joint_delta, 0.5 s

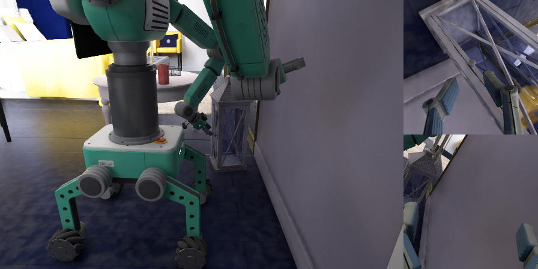R joints 110 55 26 120 65 -42 -19, 429 -179 651, 32 95 -7, 87 -26 42, 116. L joints 59 28 22 106 10 93 -32, 248 427 264, 55 53 -65, -30 85 43, 36. Torso joints 15. Base. Camera 301 -839 741, -7 93 -37, 100 8 1

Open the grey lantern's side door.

R500500500500500499500500 L464457487444540532446497 B500500500
